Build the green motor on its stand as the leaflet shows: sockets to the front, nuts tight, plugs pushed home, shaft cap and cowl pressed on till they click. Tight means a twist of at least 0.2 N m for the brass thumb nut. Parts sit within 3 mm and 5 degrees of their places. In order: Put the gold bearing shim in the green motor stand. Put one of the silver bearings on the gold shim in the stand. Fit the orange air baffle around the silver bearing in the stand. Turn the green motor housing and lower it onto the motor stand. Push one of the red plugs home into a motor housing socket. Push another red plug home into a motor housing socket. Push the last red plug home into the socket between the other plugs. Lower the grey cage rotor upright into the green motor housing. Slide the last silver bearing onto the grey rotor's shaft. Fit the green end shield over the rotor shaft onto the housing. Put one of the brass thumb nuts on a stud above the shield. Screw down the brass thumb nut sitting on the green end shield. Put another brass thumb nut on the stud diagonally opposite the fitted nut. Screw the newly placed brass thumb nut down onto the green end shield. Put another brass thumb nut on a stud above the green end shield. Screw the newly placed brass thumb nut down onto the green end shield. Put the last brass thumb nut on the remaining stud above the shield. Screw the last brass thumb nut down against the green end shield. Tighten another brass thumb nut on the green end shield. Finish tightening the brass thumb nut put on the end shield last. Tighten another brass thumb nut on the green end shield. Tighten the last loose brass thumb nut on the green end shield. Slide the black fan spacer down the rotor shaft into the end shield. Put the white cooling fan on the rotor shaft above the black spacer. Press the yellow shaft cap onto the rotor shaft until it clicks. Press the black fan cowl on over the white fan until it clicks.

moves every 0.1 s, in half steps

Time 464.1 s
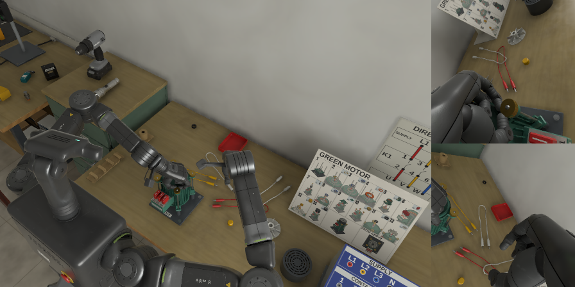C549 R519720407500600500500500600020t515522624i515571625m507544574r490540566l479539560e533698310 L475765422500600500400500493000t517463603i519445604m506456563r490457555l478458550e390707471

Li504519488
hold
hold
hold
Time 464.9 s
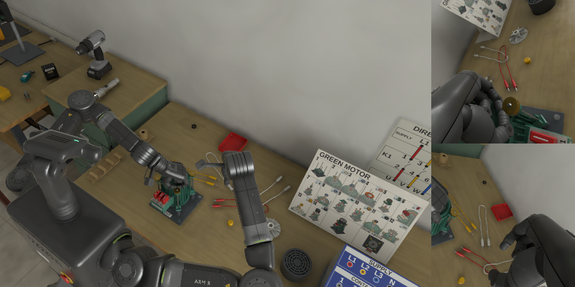C549 R518720406500600500500500600020t515522624i515571625m507544574r490540566l479539560e533698310 L475764423500600499400500492000t520460604i520449605m506455563r490457555l478458550e389707471

Lt502478484i505521485
L500498500500500500500
L498500499t502476483i505521484
hold
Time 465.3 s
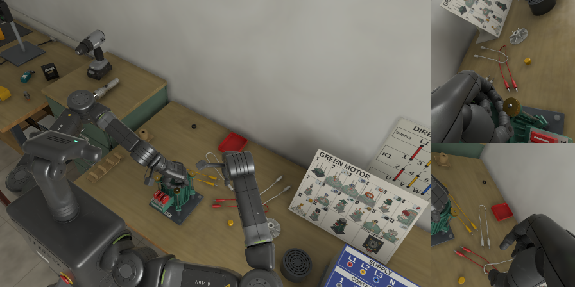C549 R518720406500600500500500600020t515522624i515571625m507544574r490540566l479539560e533698310 L475764423500600499400500492000t520460605i520450606m506455563r490457555l478458550e389707471

Li505520484
L497498501500500500500t502476481i505520482
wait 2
Lt502477481
Li505519483
Lt501483488i504512488m500501502r500501502l500501501
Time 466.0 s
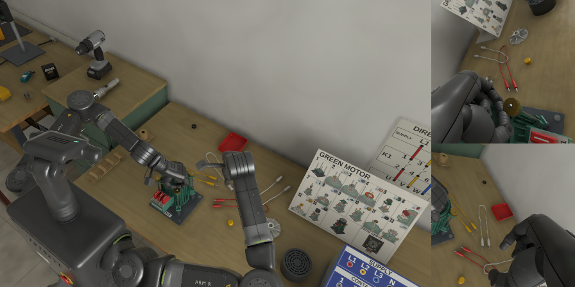C549 R519720406500600500500500600020t515522624i515571625m507544574r490540566l479539560e533698310 L475764423500600499400500492000t520460605i520450606m506455563r490457555l478458550e389707471

Lt499500497i500495498m500503504r501503503l500501503
Lt497517501i497478502m500501509r500502508l501503506
Lt497521502i497475502m500500506r500501509l500502506
Lt496522503i497476503m500500504r500500506l500501505
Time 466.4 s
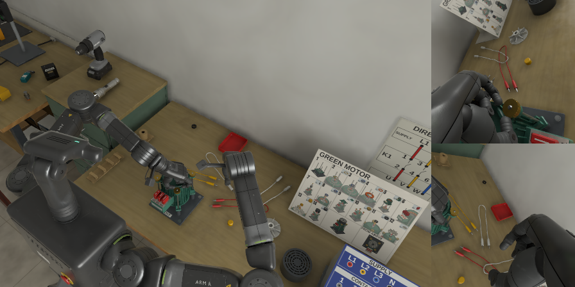C549 R519720406500600500500500600020t515522624i515571625m507544574r490540566l479539560e533698310 L476764423500600499400500492016t519474606i517429608m507456571r490460564l479461556e389707471

Lt496518501i499492500m500500504r500500502
Li499500500r500500501l500500502
Lt497504499i500503500l500500502
Lt500496499i500503500
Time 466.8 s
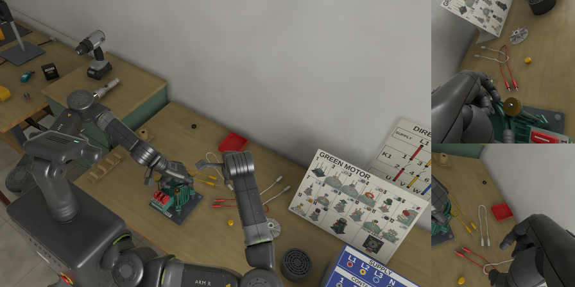C549 R518720406500600500500500600020t515522624i515571625m507544574r490540566l479539560e533698310 L475764423500600499400500492029t515485607i516426608m507457574r490460566l479460559e389707471

Lt501494499l500501502
Lt502493499
Lt502494499i500501500
Lt501495499
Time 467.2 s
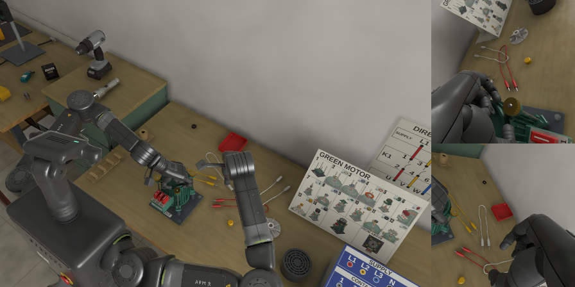C549 R518720406500600500500500600020t515522624i515571625m507544574r490540566l479539560e533698310 L475764423500600499400500492022t518478606i517427608m507457574r490460566l479461560e389707471

Lt500495499i500501500
Li500501500
Lt498498500
hold
Lt498500500
Lt497501500
Lt497502501l500499500
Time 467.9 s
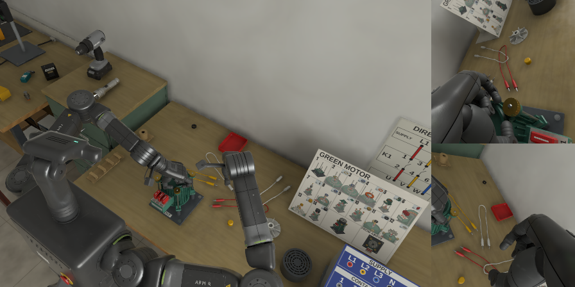C549 R518720406500600500500500600020t515522624i515571625m507544574r490540566l479539560e533698310 L475764423500600499400500492018t518475606i517428608m507457574r490460566l479461560e389707471

L497500501500498500500
L497500492502476501500t497503501
L497500481502446501500
L498498479501450498500t499502500l500500499
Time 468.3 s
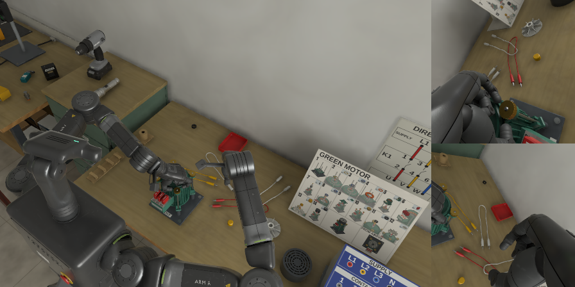C549 R518720406500600500500500600020t515522624i515571625m507544574r490540566l479539560e533698310 L475764421500600500405500469020t515478607i517428608m507457574r490460566l479460560e394706469

L499496488501474498500t501500500
hold
hold
L495500496
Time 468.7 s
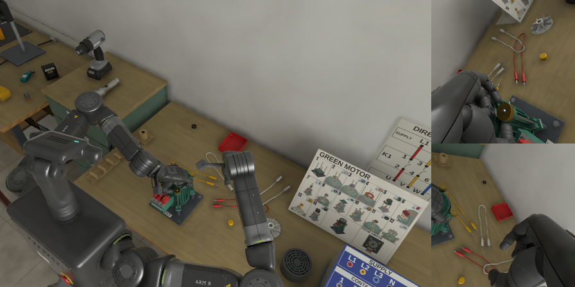C549 R518720406500600500500500600020t515522624i515571625m507544574r490540566l479539560e533698310 L475764420500600500407500463020t516478607i517428608m507457574r490460566l479460559e397706468

L497502492l500501500
hold
hold
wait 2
Lt501495500i501505500
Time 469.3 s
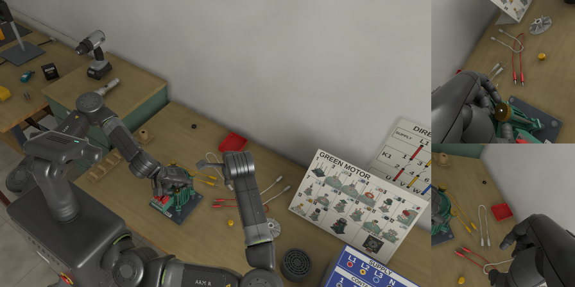C549 R519720406500600500500500600020t515522624i515571625m507544574r490540566l479539560e533698310 L475765419500600500407500463020t516478607i517428608m507457574r490460566l479461559e397706468

hold
Li501505500
Li500505500
Lt500499500i500505500
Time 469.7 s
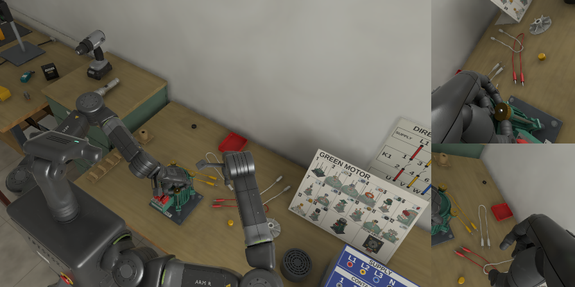C549 R518720406500600500500500600020t515522624i515571625m507544574r490540566l479539560e533698310 L475765419500600500407500463013t517473607i518434608m507457574r490460566l479461559e397706468

Lt500503500i501505500
Lt500497498i501504498
Lt501486494i502513492m500500497r500500497l500499498
Lt502476489i504521486l501500497
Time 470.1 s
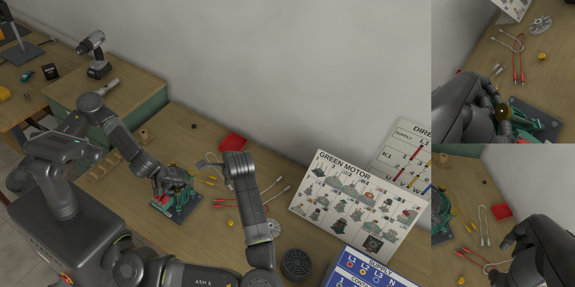C549 R519720406500600500500500600020t515522624i515571625m507544574r490540566l479539560e533698310 L475765419500600500407500463010t517472606i518437607m507457574r490460565l479461559e397706468

L496498498t503476488i505522485m500500497r500500497l501499497
Lt504475487i505524485m500500497r500500497l501499498
Lm500500497r500500497l501500498
Lt505476487m500500497r500500497l500500498
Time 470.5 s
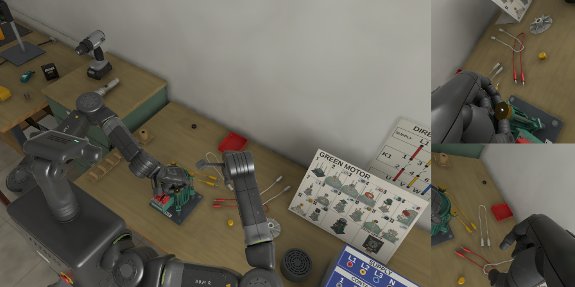C549 R518720406500600500500500600020t515522624i515571625m507544574r490540566l479539560e533698310 L475765420500600500407500463007t516469606i518438607m507456569r490460561l479460555e397707468

Lm500500497r500500497l500500498
hold
L500498496500510500500i505524484m500500497r500499497l500499498
L500498496500524500500
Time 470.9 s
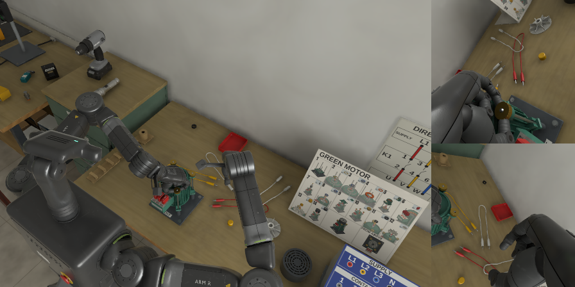C549 R518720406500600500500500600020t515522624i515571625m507544574r490540566l479539560e533698310 L475765420500600500406500465007t516469606i518438607m507456566r490460558l479460553e397707468

L500498496500534500500
L500498496500538500500t504476485m500499498r499499499l500499499e475498511
L501498494498540499500
L501498494498542499500
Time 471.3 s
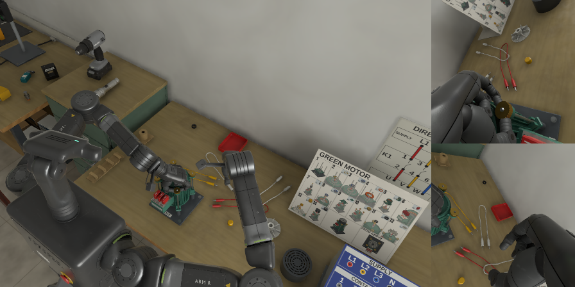C549 R518720407500600500500500600020t515522624i515571625m507544574r490540566l479539560e533698310 L475765420500600500401500489007t519469606i518438607m507456563r490458557l478458552e392707470

L499498493501532498500r500499499
L500498491501518498500
hold
hold
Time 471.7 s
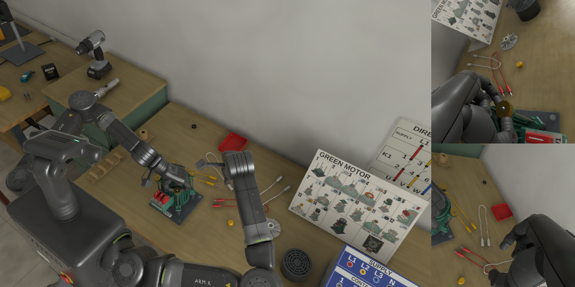C549 R518720407500600500500500600020t515522624i515571625m507544574r490540566l479539560e533698310 L475765420500600500400500503007t521469606i518438607m507455563r490458556l478458551e390707471

hold
hold
L499498488500512500500
L498498486500520500500
L498498484500524500500
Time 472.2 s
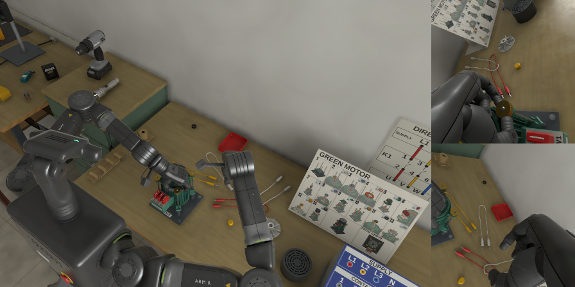C549 R518720407500600500500500600020t515522624i515571625m507544574r490540566l479539560e533698310 L475765420500600500400500509007t521469606i518438607m507455563r490458556l478458551e389708471

L497498481500524500500
L497498481500518500500
Lt497477485r500499500
Lt502478487
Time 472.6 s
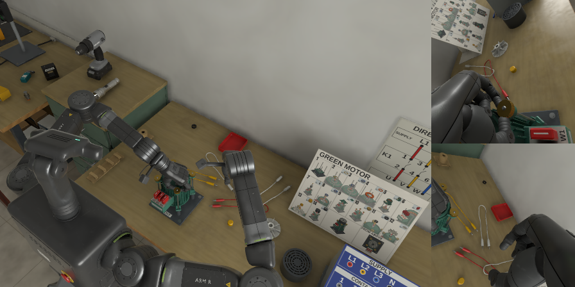C549 R519720407500600500500500600020t515522624i515571625m507544574r490540566l479539560e533698310 L476765421500600500402500518004t517467605i518440607m507455563r490457556l478458551e389708471

hold
hold
L497498497500500500500
hold
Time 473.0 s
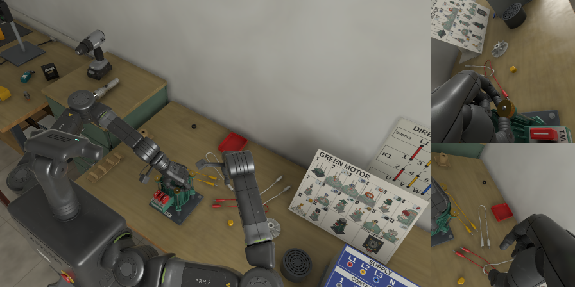C549 R518720407500600500500500600020t515522624i515571625m507544574r490540566l479539560e533698310 L476765421500600500402500517004t517466605i518440607m507455563r490457556l478458551e388708471

hold
Lt503478487i505523484
L498498499500500500500
hold
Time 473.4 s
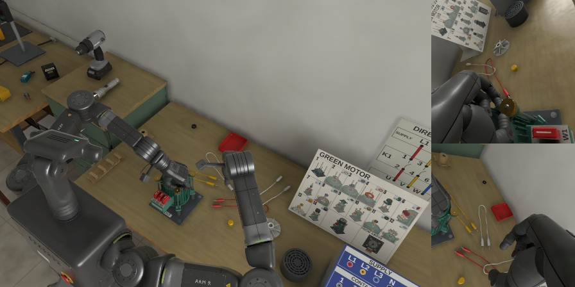C549 R518720406500600500500500600020t515522624i515571625m507544574r490540566l479539560e533698310 L476765422500600500401500516000t520463604i519444606m507455563r490457556l478458551e388708471

Lt501478486i505523484
Lt499478485i504519486
Lt500478485
Lt499482488i503514490m500500501r500500501
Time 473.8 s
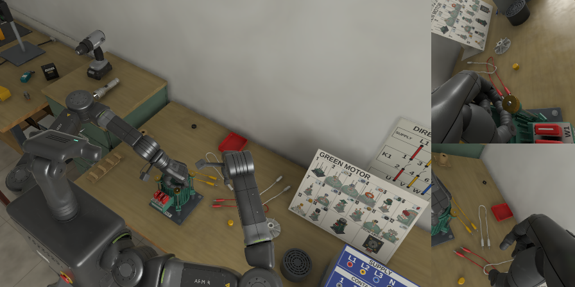C549 R518720407500600500500500600020t515522624i515571625m507544574r490540566l479539560e533698310 L476764423500600500401500515000t523461605i520450605m507455563r490457556l478458551e387708472

Lt497495496i500499498m500501505r500501502l500501501
Lt495512501i497483502m500501510r500501505l500501504
Lt495517502i497478503r500502508l501502507
Lt494519503i497478503
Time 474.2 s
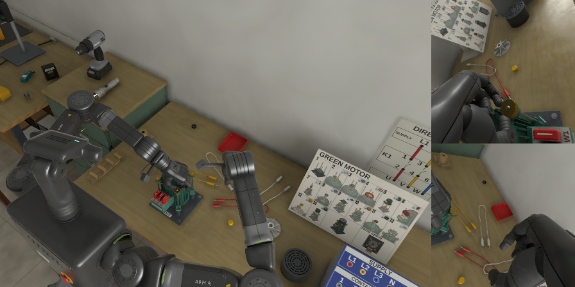C549 R519720406500600500500500600020t515522624i515571625m507544574r490540566l479539560e533698310 L477764422500600500401500516010t518469605i517433607m507457572r490459563l479460557e388708471

Lt496517502i499490501m499500503r500501504
Lt497513501i500498501r500500502l500500502
Li500502500m500500501r500501501
Li500502500
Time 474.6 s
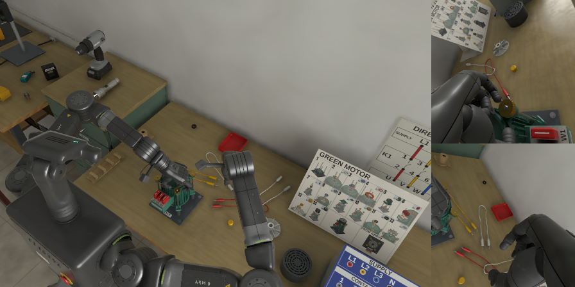C549 R518720406500600500500500600020t515522624i515571625m507544574r490540566l479539560e533698310 L476764421500600500401500516027t517484607i517428608m506457574r490460566l479461559e388708471

Lt498501500
Lt498499499
Lt498497499
Lt499496499
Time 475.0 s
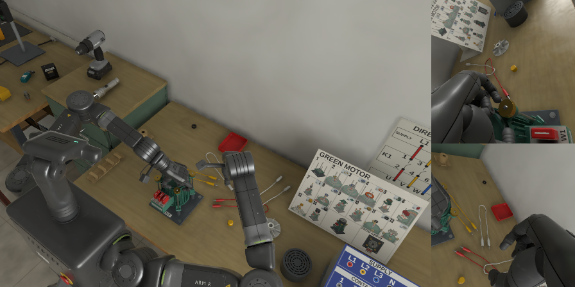C549 R518720406500600500500500600020t515522624i515571625m507544574r490540566l479539560e533698310 L476764421500600500401500516026t517483607i517428608m506457574r490460566l479461560e388708471

Lt499496499
Lt499496499
Lt499496499
hold
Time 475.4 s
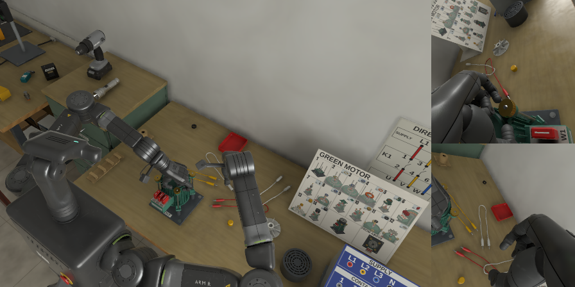C549 R518720406500600500500500600020t515522624i515571625m507544574r490540566l479539560e533698310 L476764421500600500401500516022t518479605i517428608m506457574r490460566l479461560e388708471

Lt498497500
Lt498497500
hold
hold
Lt497498501
hold
hold
Lt497499501
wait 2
L498478490500508500500t497500501
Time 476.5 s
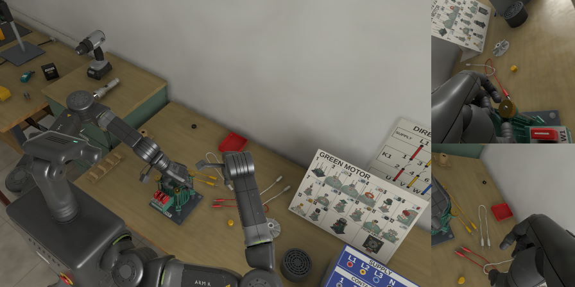C549 R518720406500600500500500600020t515522624i515571625m507544574r490540566l479539560e533698310 L476764421500600500401500516019t517476606i517428608m506457574r490460566l479461560e388708471

L495452478
L495424482498496499500t500501500
L496412500498484499500t502501500
L492416527500474500500t502501499e478446495
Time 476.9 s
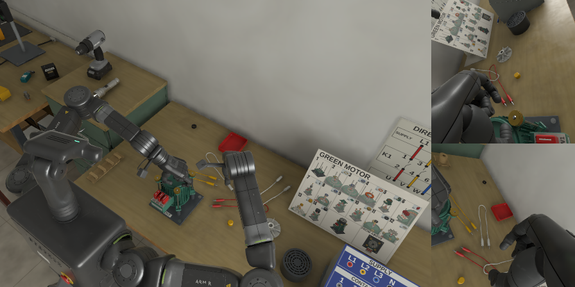C549 R519720406500600500500500600020t515522624i515571625m507544574r490540566l479539560e533698310 L476751419500600500401500514020t515477607i517428608m506457574r490460566l479461560e388701470

L488430551500468500500
L484462574500466500500
L485490587500464500500
L485514592500464500500
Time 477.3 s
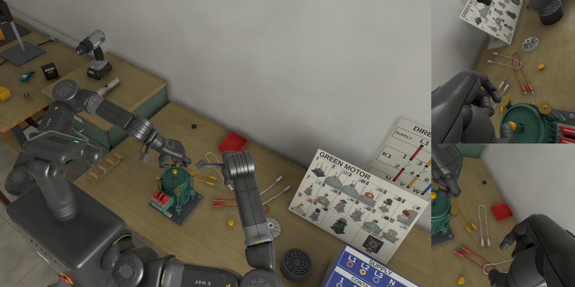C549 R518720406500600500500500600020t515522624i515571625m507544574r490540566l479539560e533698310 L473742433500600500400500490020t516477606i517428608m506457574r490460566l479461560e380695471

L485528587500464500500
L486546570500466500500
L489560552500470500500e489520506
L494562528501480498500
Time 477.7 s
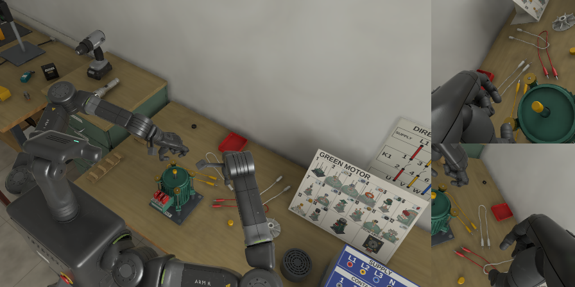C549 R518720406500600500500500600020t515522624i515571625m507544574r490540566l479539560e533698310 L471751448500600499406500466020t516477606i517428608m506457574r490460566l479461560e375700473

L496550509
L496530498
hold
hold
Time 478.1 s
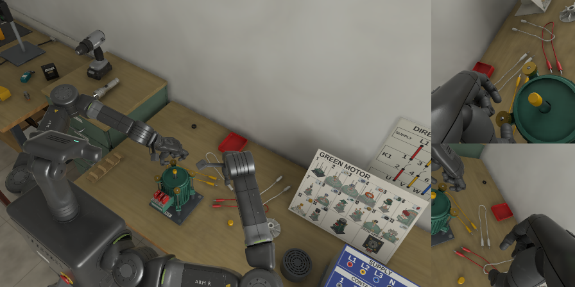C549 R519720406500600500500500600020t515522624i515571625m507544574r490540566l479539560e533698310 L470759449501600499407500463020t516477606i517428608m506457574r490460566l479461560e375703473

hold
L493508510502498501500
L491520520501494503500
L492526518
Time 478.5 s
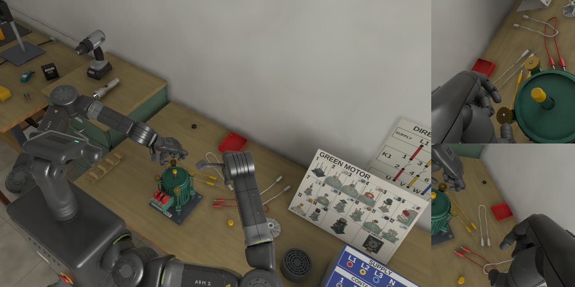C549 R519720406500600500500500600020t515522624i515571625m507544574r490540566l479539560e533698310 L470762452499600500408499461020t516477606i517428608m506457574r490460566l479461560e374704474

L495524506
L496516500
hold
hold
hold
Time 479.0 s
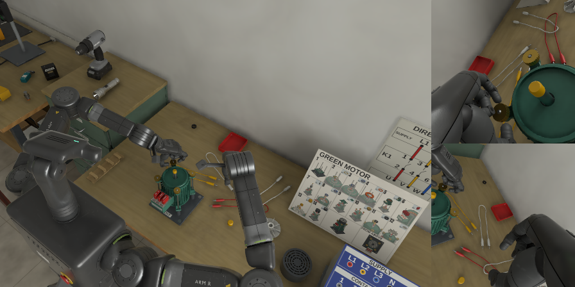C549 R519720406500600500500500600020t515522624i515571625m507544574r490540566l479539560e533698310 L469765452499600500408499460020t516477606i517428608m506457574r490460566l479461560e374706474

Lt501495500i501505500
L497498501
Li501505500
Li500505500
